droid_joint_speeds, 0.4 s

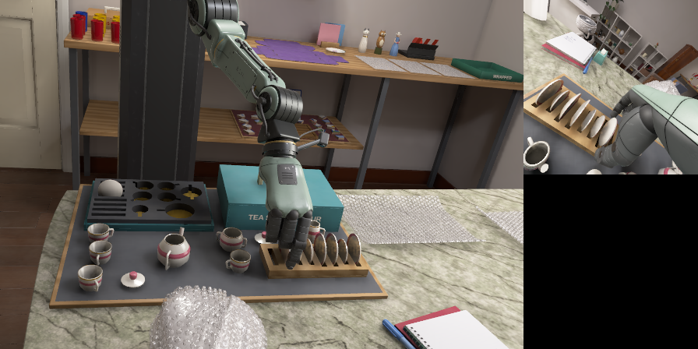R joints -11 29 49 -16 -43 26, 749 113 54, 0 0 -100, 99 -12 0, 47, tips 19 11 149, 19 101 150, 8 53 89, -13 48 79. Torso joints 773. Base. Camera 1435 -238 557, -84 34 -43, 31 94 14

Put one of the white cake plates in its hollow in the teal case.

[0.00, 0.00, 0.00, 0.00, 0.00, 0.00, 0.64, 0.000, 0.008, 0.000, 0.000, -0.011, 0.000, 0.000, 0.000, 0.000, 0.000, 0.000, 0.000, 0.000, 0.000, 0.000, 0.000]
